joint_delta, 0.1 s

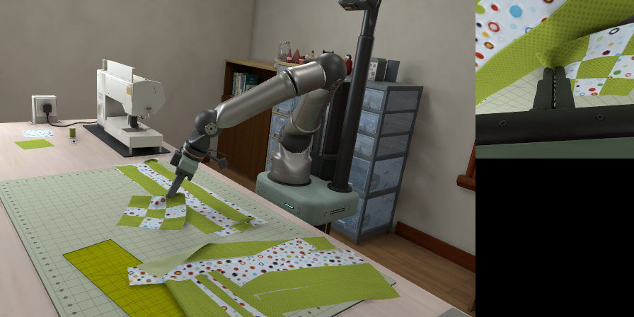R joints -65 45 -68 112 41 37 12, 560 61 49, 31 -25 -92, 54 84 -5, 2. Torso joints 485. Camera 1086 1019 497, -59 -75 -29, -80 59 10

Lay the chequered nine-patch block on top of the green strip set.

R462462470574472486474498
